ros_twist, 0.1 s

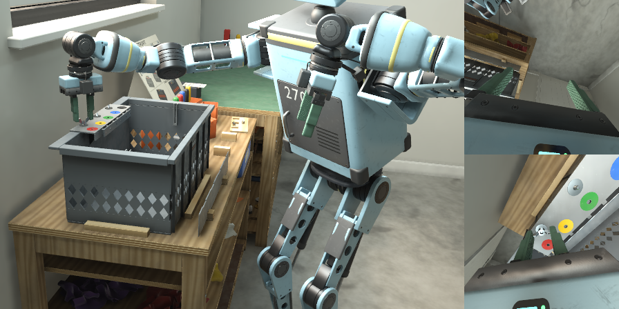R 644 -374 266, 0 0 -100, -100 -6 0, 33. L 367 249 383, 16 -13 -98, 62 78 0, 110. Base. Camera 1143 991 703, -57 -74 -36, -80 60 5

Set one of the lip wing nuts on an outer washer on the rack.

right_twist: {linear: {x: -0.001, y: 0.000, z: 0.000}, angular: {x: 0.02, y: -0.05, z: -1.42}}
right_gripper: {position: 0.020}
left_twist: {linear: {x: 0.000, y: 0.000, z: 0.000}, angular: {x: 0.00, y: 0.00, z: 0.00}}
left_gripper: {position: 0.110}
cmd_vel: {linear: {x: 0.000, y: 0.000}, angular: {z: 0.00}}
